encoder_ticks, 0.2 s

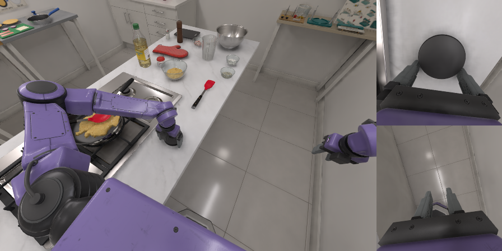R joints 115 67 61 111 58 82 32, 536 -320 1053, 32 -5 -95, -18 -98 -1, 36. L joints 101 65 56 121 59 80 33, 408 263 923, 0 0 -100, 0 -100 0, 94. Torso joints 841. Base. Head 25 54. Camera 116 31 1547, 53 25 -81, 42 -91 0
3356,2812,2736,3311,2705,2978,2409,36,3197,2793,2682,3424,2714,2953,2428,94,841,0,0,2048,2332,2661

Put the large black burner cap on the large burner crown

3356,2812,2736,3310,2705,2978,2409,36,3197,2792,2682,3424,2714,2953,2428,84,841,0,0,2048,2332,2661
